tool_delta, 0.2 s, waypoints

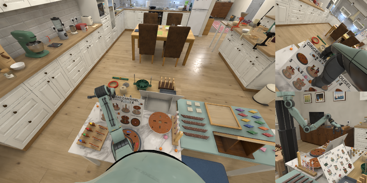R -227 690 547, 2 100 -1, -2 1 100, 91, tips 20 0 149, 30 109 150, 8 112 150, -14 49 80. Base. Head 17 47. Camera 980, 0 73 68, 100 0 0

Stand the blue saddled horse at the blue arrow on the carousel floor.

R526475514500498470482t500510500i500490500m500489500r500500501
